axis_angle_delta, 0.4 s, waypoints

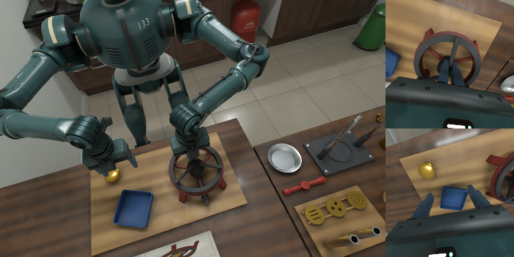R 478 -134 910, 0 0 -100, 0 100 0, 82. L 492 94 872, -1 0 -100, -2 100 0, 8. Base. Camera 797 62 1491, -55 9 -83, 28 96 -9

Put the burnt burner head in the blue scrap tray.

right position: 0.1 0.5 0.0
left position: -0.2 0.6 3.7; rotation: 0.29 -0.05 0.95 0.2; gripper: 0.0
base: 0.0 0.0 0.0
